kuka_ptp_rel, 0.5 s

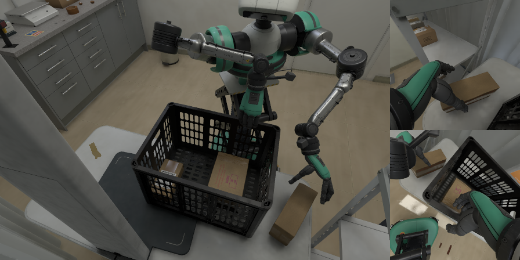R joints -29 127 50 130 102 -80 99, 371 -167 320, -29 20 -94, 78 -52 -35, 52, tips 15 13 124, 21 80 125, 4 80 125, -12 81 122, -27 83 109. L joints 97 8 -112 73 -133 56 -47, 647 -70 175, 29 -45 -85, -84 -55 1, 96, tips 15 12 123, 21 -104 125, 4 -106 126, -13 -106 122, -28 -104 102. Torso joints 266. Camera 918 -520 934, -66 14 -73, 26 96 -6

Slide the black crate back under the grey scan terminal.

R: PTP_REL {A1 -2.26, A2 0.96, A3 -2.38, A4 1.33, A5 -3.60, A6 3.17, A7 2.21}
R: GRIP(52.0)
L: PTP_REL {A1 0.02, A2 0.06, A3 0.01, A4 0.07, A5 -0.02, A6 0.00, A7 0.03}
